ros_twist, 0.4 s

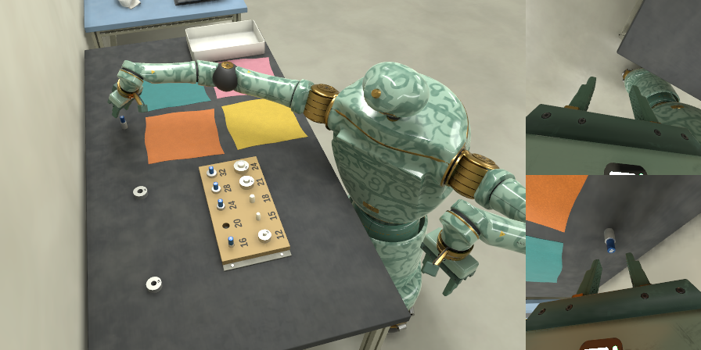R 483 -832 81, 7 -49 -87, 99 14 0, 42. L 460 300 153, -1 1 -100, -34 -94 -1, 57. Base. Camera 1147 354 1078, -53 -44 -72, -64 77 0

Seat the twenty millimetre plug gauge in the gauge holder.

right_twist: {linear: {x: 0.000, y: 0.001, z: -0.009}, angular: {x: 0.00, y: 0.00, z: 0.00}}
right_gripper: {position: 0.042}
left_twist: {linear: {x: 0.000, y: 0.000, z: 0.000}, angular: {x: 0.00, y: 0.00, z: 0.00}}
left_gripper: {position: 0.057}
cmd_vel: {linear: {x: 0.000, y: 0.000}, angular: {z: 0.000}}
